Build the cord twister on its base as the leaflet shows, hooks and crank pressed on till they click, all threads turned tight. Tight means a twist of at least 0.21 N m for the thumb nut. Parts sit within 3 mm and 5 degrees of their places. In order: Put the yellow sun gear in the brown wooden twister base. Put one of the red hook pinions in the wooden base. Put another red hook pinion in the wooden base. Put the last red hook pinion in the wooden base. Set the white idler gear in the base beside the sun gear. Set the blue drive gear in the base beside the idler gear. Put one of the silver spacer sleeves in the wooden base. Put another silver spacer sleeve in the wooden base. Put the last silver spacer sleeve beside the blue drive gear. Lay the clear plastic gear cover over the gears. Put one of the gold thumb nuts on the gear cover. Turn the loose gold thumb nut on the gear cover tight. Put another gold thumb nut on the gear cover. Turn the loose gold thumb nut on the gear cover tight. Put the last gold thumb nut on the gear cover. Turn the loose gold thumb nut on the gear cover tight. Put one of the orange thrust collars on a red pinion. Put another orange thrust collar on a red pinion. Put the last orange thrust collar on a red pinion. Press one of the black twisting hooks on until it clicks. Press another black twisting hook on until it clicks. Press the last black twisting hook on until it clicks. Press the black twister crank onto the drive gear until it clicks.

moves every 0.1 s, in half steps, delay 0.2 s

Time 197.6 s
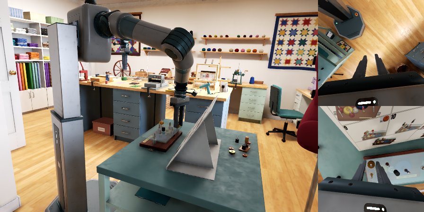C514 R534597523500600500443500418037e520487451 L429529678500600500453500588031e358435716

R498498499500372500500
R498498499500372500500
R497498501500372500500
R497498501500372500500
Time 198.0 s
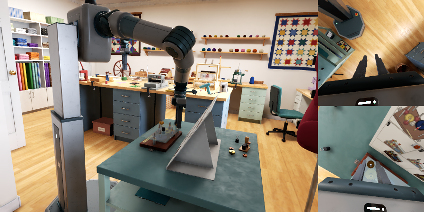C514 R534597523500600500518500402037e521486452 L429529678500600500453500588031e358435716

R498498499500374500500
R498498499500374500500
R498498499502374501500
R498498499502372501500
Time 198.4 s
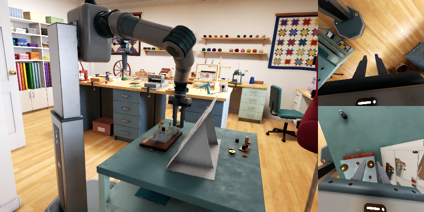C514 R534597523500600500582500443037e521485452 L429529678500600500453500588031e358435716

R498498499500372500500e508492506
R498498499500372500500
R497498501500372500500
R498498499500372500500
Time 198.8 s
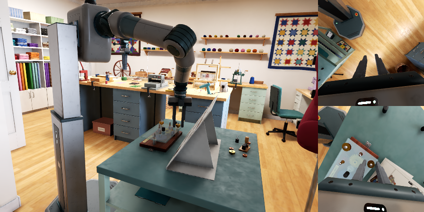C514 R534597523500600500598500518037e522484452 L429529678500600500453500588031e358435716

R498498499500372500500
R498498499500374500500
R498498499500374500500
R498498499500374500500
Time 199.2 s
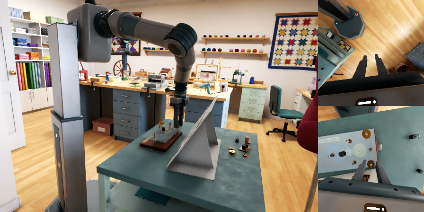C514 R534597523500600500556500583037e523483453 L429529678500600500453500588031e358435716

R498498499500372500500
R497498501500372500500
R497498501500372500500
R496498500500372500500e507496508
